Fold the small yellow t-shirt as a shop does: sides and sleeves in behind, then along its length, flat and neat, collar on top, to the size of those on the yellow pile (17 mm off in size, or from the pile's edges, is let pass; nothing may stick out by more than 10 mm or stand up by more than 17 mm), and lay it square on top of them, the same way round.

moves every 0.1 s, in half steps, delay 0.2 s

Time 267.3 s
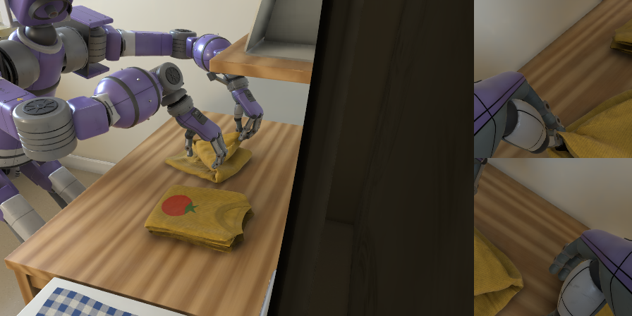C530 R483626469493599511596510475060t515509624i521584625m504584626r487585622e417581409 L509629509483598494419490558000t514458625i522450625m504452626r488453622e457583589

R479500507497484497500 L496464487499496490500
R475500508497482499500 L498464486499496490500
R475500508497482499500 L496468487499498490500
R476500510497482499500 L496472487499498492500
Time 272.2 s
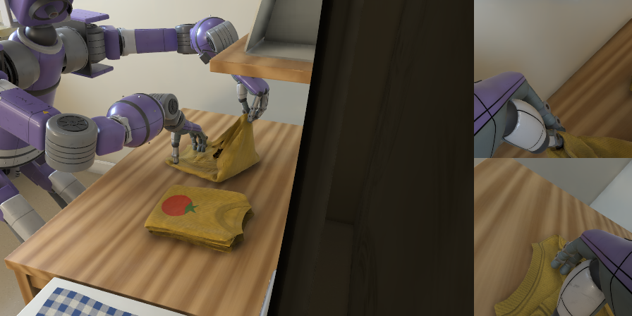C530 R468647510501600502555497584081t515499624i521594625m504594626r487595622e422594421 L514608493500600500415500552000t514458625i522450626m505452626r488453622e466576575

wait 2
R498502501t501501500
R499504503 L503502501
R497504503502498499500 L506504504499500498500
R494502506 L506506506
R492502509500496500500 L509508508499498498500
R490504509500496500500 L511508509499498496500
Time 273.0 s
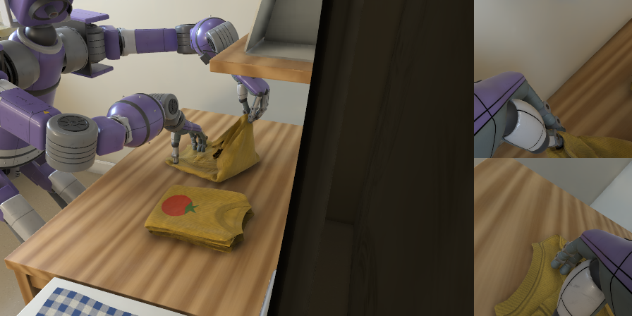C530 R467647510502600503554497584081t514499624i521594625m504594626r487595622e422594421 L515609494500600500415501552000t514458625i522450626m505452626r488453622e465576576

R490502509502496499500t502502500 L512510511499498496500
R489502512502496499500 L511512509499498498500
R488502514500496500500t503502500 L513512508497496499500
R488502514500494500500e504496505 L514512510
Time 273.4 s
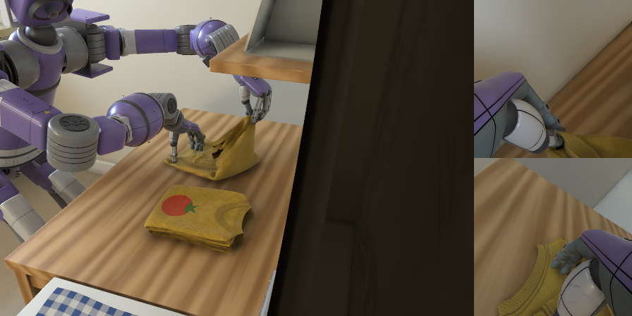C530 R465647512502600503551497586081t514499624i521594625m504594626r487595622e423594422 L517611496503600499414503551000t514458625i522450626m505452626r488453622e465577577

R488502514502494499500e504496505 L514512510499498498500
R488502514502494499500t503501501 L513514508499498496500
R487502513500494500500 L514514506499496498500
R488502514500494500500 L514514506
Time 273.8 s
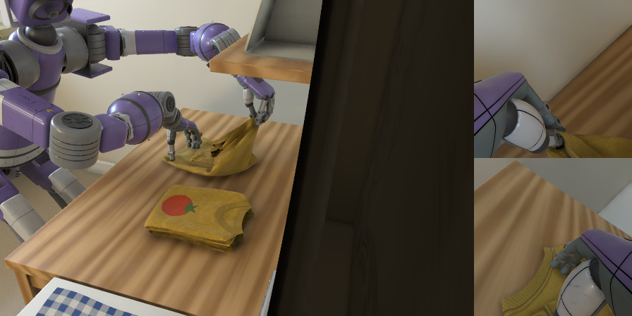C530 R463647515502600503548497588080t515499624i521594625m504594626r487595622e424593423 L520613498504600498413504549000t514458625i522450626m505452626r488453622e464579578

R488504514502496499500 L514514504499498498500
R487504513502496499500 L515516501499498498500
R487502513500494500500 L517518501500496500500
R489502512500494500500 L519520500500496500500
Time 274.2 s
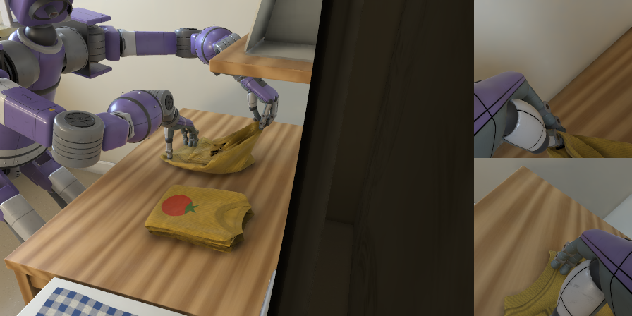C530 R460647518502600503544497590081t515499624i521594625m504594626r487595622e424594425 L523617499505600498412505548000t514458625i522450626m505452626r488453622e464580578

R491504511502496499500t502502500 L523520501500496500500
R490502509503496501500 L523520501500496500500
R492502509 L523522499e505502488
R496502508502498499500t502502500 L522522497499496498500
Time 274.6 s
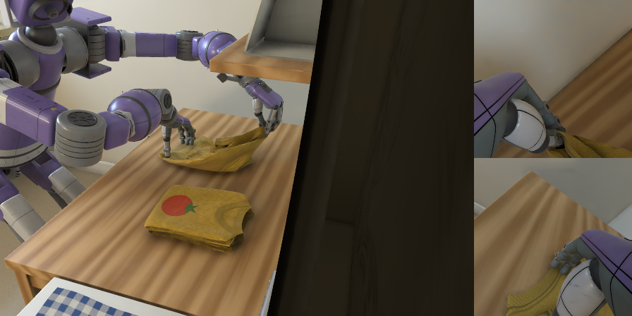C530 R458647520502600503541497591081t515498624i521594625m504594626r487595622e425594426 L528621499504600498411505545000t514458625i522450626m505452626r488453622e465582575

R496502506 L523522499
L523524499500496500500
R498502501500500500500t502502501 L522524497
R500502500 L520522498
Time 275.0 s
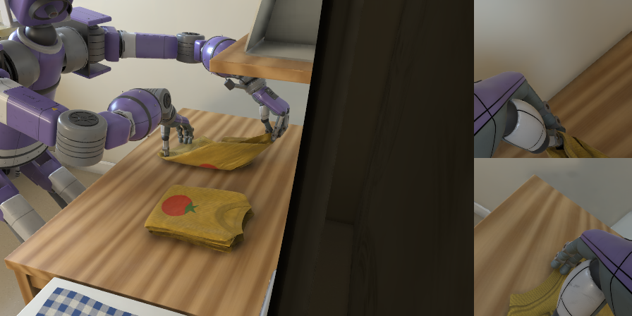C530 R457647522501600503539497592080t515499624i521594625m504594626r487595622e425594427 L533626499505600498410505543000t514458625i522450626m505452626r488453622e466583572

L513512500499498498500
L504504499
hold
L500500500
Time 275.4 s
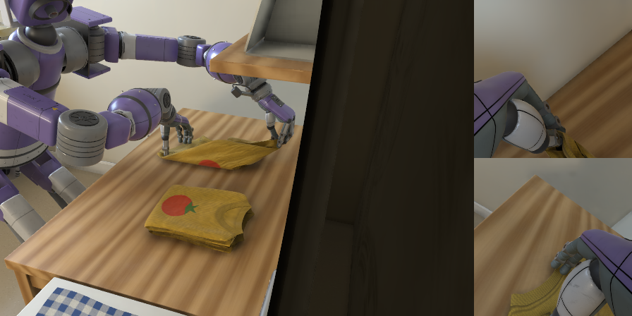C530 R457647522501600503539497592080t515500625i521594625m504594626r487595622e425594427 L536630499505600498409506542000t514458625i522450626m505452626r488453622e467585571

hold
Rt502501500
R500500500 L500502500
R500496500 L502504499501500502500
R500490500 L504510499
R500482500 L504516499501498502500
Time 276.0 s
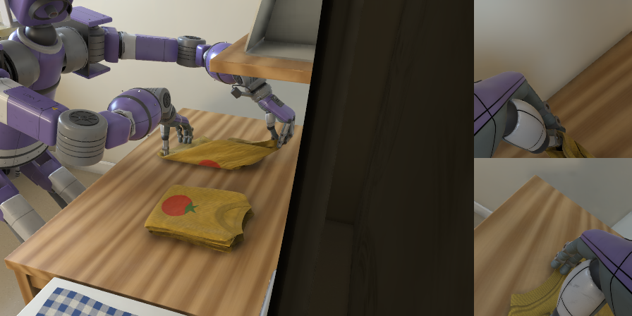C530 R457646522501600503539497592079t515500625i521594625m504594626r487595622e425594427 L536630499505600498409505542000t514458625i522450626m505452626r488453622e467585570

R500478500t500499500 L504522499
R500478500t499499500 L506524498501498502500
R501474497500502500500 L508528498
R501472496500504500500 L508530498503498501500
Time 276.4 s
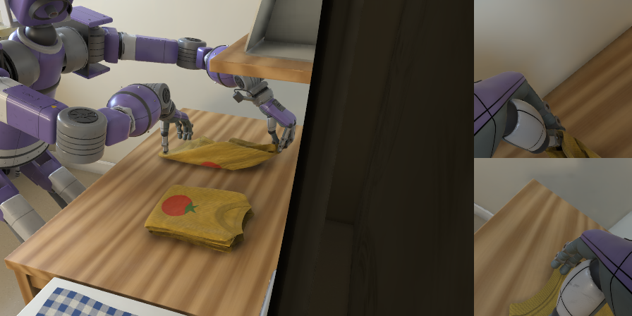C530 R457642522501600503539497592080t516500625i521594625m504594626r487595622e425592427 L537634498503600498409504541000t514458625i522450626m505452626r488453622e467586569

R498470492498508501500t499500500 L508530498503498501500
R496468489498514501500 L508530499501498502500
R496468487498516501500e501472489 L506526500501498502500
R496470487497516503500e501472491 L506522498501500502500e503502489
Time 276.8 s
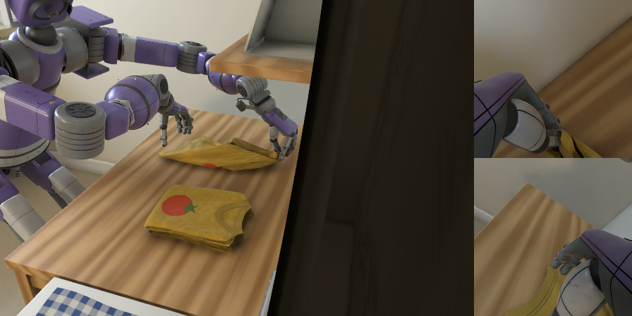C530 R456636520501600502545498589080t515499625i521594625m504594626r487595622e426588425 L539641498502600499408502540000t514458625i522450626m505452626r488453622e467589566

R496474487497514503500 L504518499501500502500
R497482490498510501500 L504512499
R498490494498506501500 L502510499
hold
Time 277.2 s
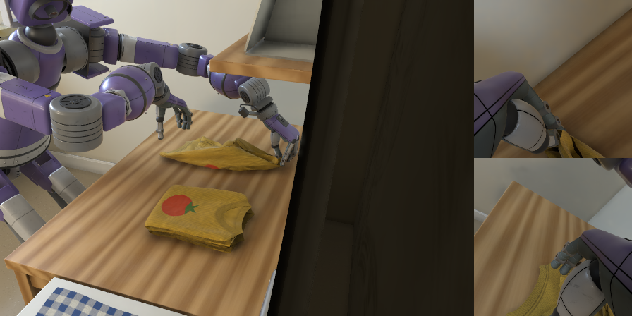C530 R455630517500600500554500584080t515499625i521594625m504594626r487595622e426584423 L540645498500600500408500539000t514458625i522450626m505452626r488453622e468590564

R500498500
hold
hold
R499500498500502500500t500502500i500497500m500497500r500498500 Lt506463480i496523489r500499500
R501500496t500508500i500491500m500492500r500492500 L502500499t504477488i498512494m500503496r499492501
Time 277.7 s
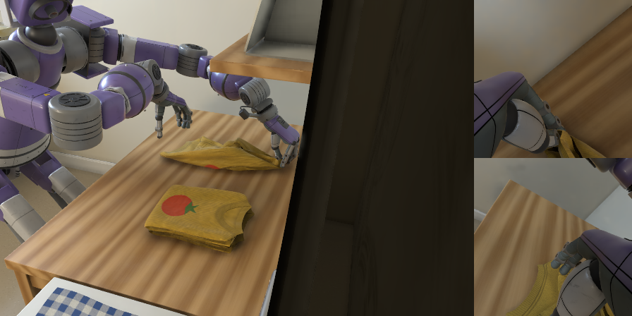C530 R455630517500600500555500584080t515499625i521594625m504594626r487595622e426583423 L540645498500600500408500539000t514458625i522450626m505452626r488453622e468590564

R502500493500504500500t500511500i500488500m500488500r500489500 L504500499t502503498i499490501m499485501r499479502
R501498491500504500500t500511500i500488500m500488500r500489500 L506498498t501520500i499480500m499480501r499479500
R501496489500506500500t500510500i500488500m500488500r500489500 L506498498t501523500i499479500m500478499r501486499
R502496487500508500500t500510500i500489500m500489500r500488500 L505500496t500521501i499483499m500486499r501492498
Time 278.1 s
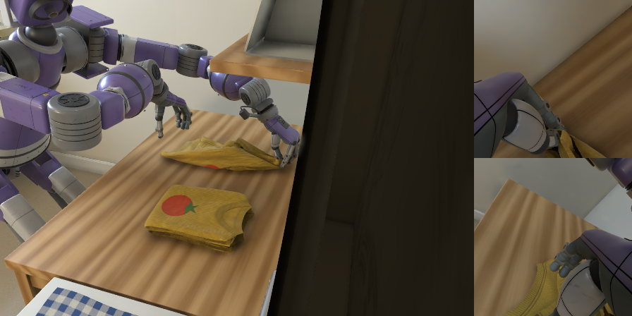C530 R456629516500600500557500582063t515508625i521585625m504585626r487586622e425583422 L540645497500600500408500539000t514458623i522446626m504444626r487441623e468590563

R503496484500510500500t500509500i500495500m500494500r500495500 L507500496t500508500i499493499m500494499r501495499
R504494480500510500500t500501500i500498500r500495500 L507500496t500501500r500496500
R503494478500510500500t501512497i500491498m500495498 L506500498i500501500
R503494478500512500500t500502500i500498500m500499500 L504500499
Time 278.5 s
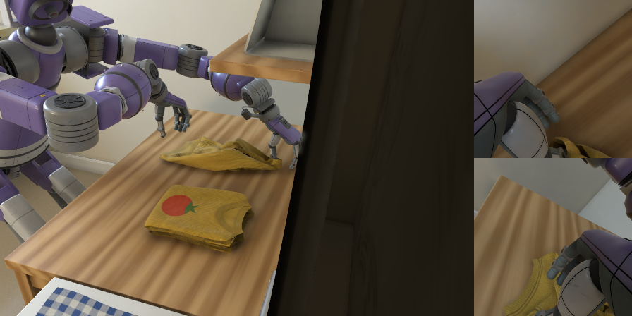C530 R456628513500600500562500579040t515519625i521574625m504573626r487575622e424583420 L542645497500600500408500539038t515480624i521427625m504427625r488429621e468590561

R505494475500514500500t500508498i500496499m500497499 L504498499
R504492473500514500500t499497501i500504501m500502501
R505492471500516500500 L500494500
R505492471500516500500 L499488503
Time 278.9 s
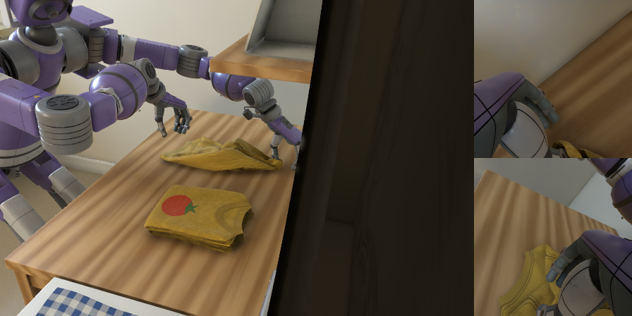C530 R457627508500600500569500572031t516524624i521569625m504571625r487573622e422582416 L543645496500600500408500539036t515479624i521428625m504427625r487427622e468590560

R505492471500516500500 L495480504
R505490469500516500500 L493472504
R504490467500518500500 L491468505
R506490467500518500500e488484483 L489466504
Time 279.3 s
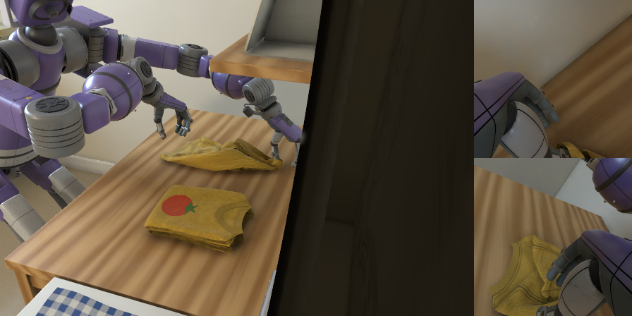C530 R458625501500600500577500563036t515522624i521572625m504572626r487573622e419581412 L542642497500600500408500539036t515479624i521428625m504427625r487427622e468588562

R506490467500518500500e489486485 L489468506
R506492467498518501500 L490470507
R506492467498518501500 L489474512
R507490468500518500500 L490478516500502500500
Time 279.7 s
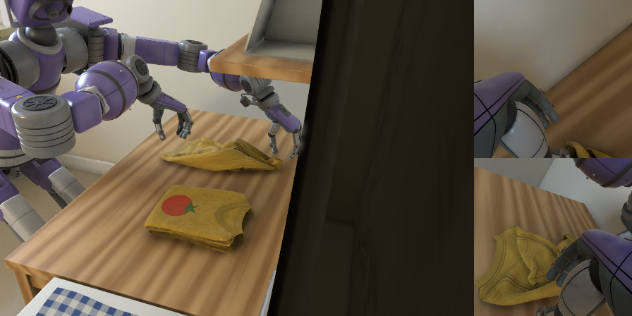C530 R459623494500600500585500552036t515522624i521572625m504573626r487573622e416579408 L540635498500600500408501539036t515479624i521428625m504427625r487427622e468586566

R504494480500512500500 L493488511
hold
hold
hold
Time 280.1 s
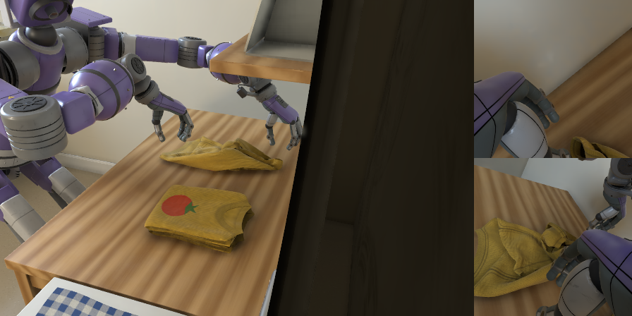C530 R461622488500600500590500543036t515522624i521572625m504573626r487573622e414578406 L538631500501600500408501540036t515479624i521428625m504427625r487427622e467585569

R500500500 L499494504
R503498497 L497488509
R507498496500504500500 L493480517500502500500
R511498494500506500500 L488474523e493482525
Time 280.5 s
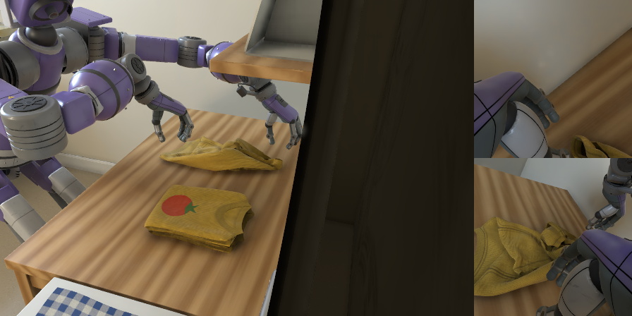C530 R461622488500600500590500543036t515522624i521572625m504573626r487573622e414578406 L538630501500600500408501540036t515479624i521428625m504427625r487427622e467584569

R512496492500506500500 L486470530500502500500
R515496489500506500500 L485470532501504502500
R517496488500508500500 L485474532501504502500
R519494488500510500500 L485478532500504500500
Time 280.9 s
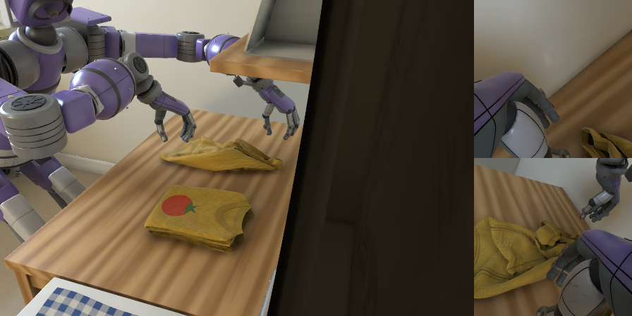C530 R463621486500600500592500539036t515522624i521572625m504573626r487573622e414578406 L535624507500600500409500542036t515479624i521428625m504427625r487427622e465581576

R523492486500510500500 L481484533500504500500
R523492486500510500500 L477488535500504500500
R525494486499512498500 L474492538500506500500
R525494486499512498500 L471492541501508502500
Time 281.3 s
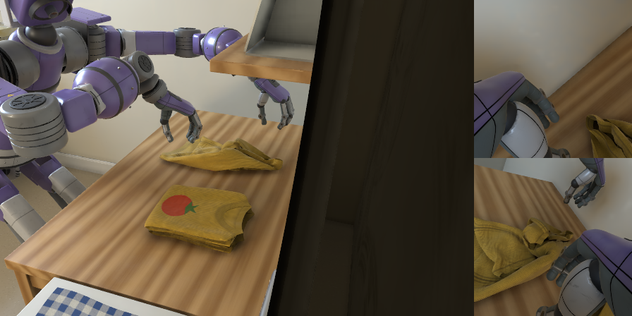C530 R468619484499600500595501532036t515522624i521572625m504573626r487573622e415577406 L531620514501600500411501545036t515479624i521428625m504427625r487427622e461580584

R524494484500512500500 L468492546501508502500
R524492484500512500500 L465492547500508500500
R524492484500510500500e503488503 L463492548500508500500
R522494484500510500500 L461494548501510502500
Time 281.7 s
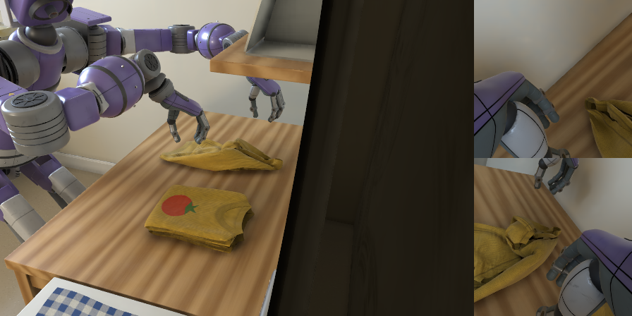C530 R474618480500600500597500523036t515522624i521572625m504573626r487573622e415577407 L524618524501600500413501550036t515479624i521428625m504427625r487427622e455579594

R522494484500510500500 L462494546501510502500
R521494487500510500500 L465494543500508500500
R518494490500508500500 L469496539500508500500
R516496491499508498500 L470496537499508503500
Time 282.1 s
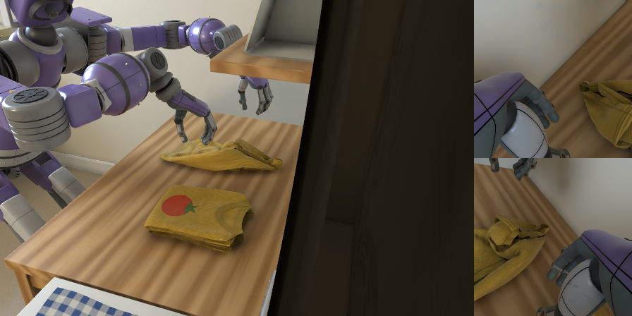C530 R478617477499600500599500516036t515522624i521572625m504573626r487573622e416575407 L515617534501600500417501556036t515479624i521428625m504427625r487427622e446578603

R514496491499506498500 L475496533499506503500
R512498492500506500500 L479498526500504500500
R509498495 L485498518500504500500
R503498497500502500500 L491498511
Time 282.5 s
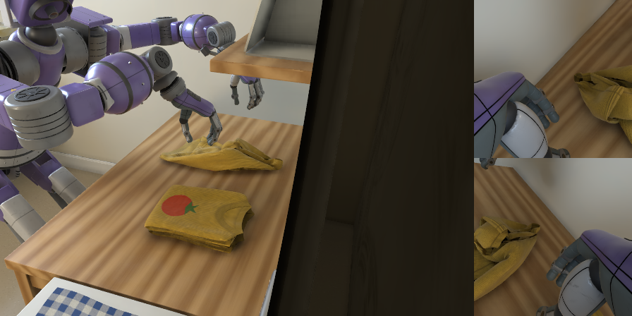C530 R482616475500600500599500511036t515522624i521572625m504573626r487573622e417575408 L510616541501600500420500560036t515479624i521428625m504427625r487427622e439576609

hold
R502500499
hold
hold
R497502505500498500500
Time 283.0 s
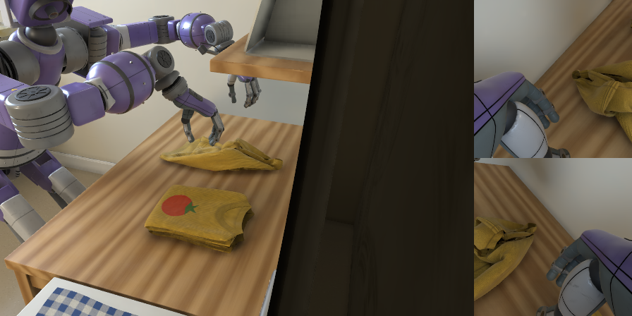C530 R482615475500600500599500510036t515522624i521572625m504573626r487573622e417575408 L508616542500600500420500560036t515479624i521428625m504427625r487427622e437576610

R494506514500494500500
R490510526500488500500
R486512536500482500500
R481516546500476500500
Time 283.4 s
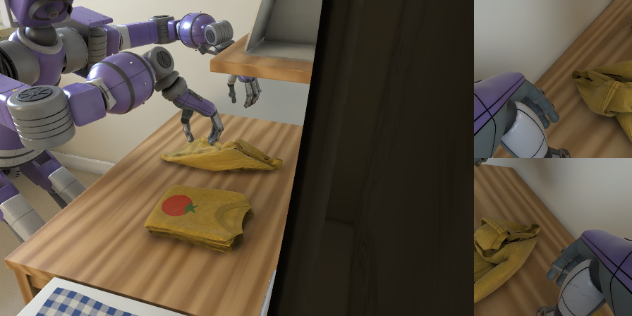C530 R481617478500600500599500515036t515522624i521572625m504573626r487573622e417575409 L508616542500600500420500560036t515479624i521428625m504427625r487427622e437576610

R480520555500474500500
R478524562500470500500e516508522
R475524565500468500500
R473526567500466500500
